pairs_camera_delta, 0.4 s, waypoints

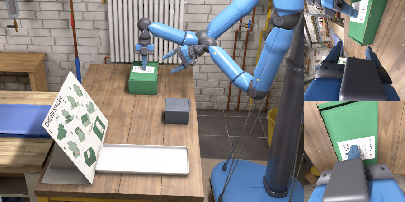R -39 -183 2103, -1 95 31, -100 -2 4, 0. L 87 -186 1981, -84 38 38, 52 77 37, 76. Base. Camera 1008, 0 -86 -51

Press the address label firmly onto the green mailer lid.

R: position x=+1 y=+0 z=-1 rotation rx=+0.0 ry=+0.1 rz=-0.3 grip=+1 | L: position x=+23 y=+1 z=-64 rotation rx=-1.3 ry=-0.8 rz=-10.1 grip=+18 | base forward=+0 left=+0 turn_left=+0.0
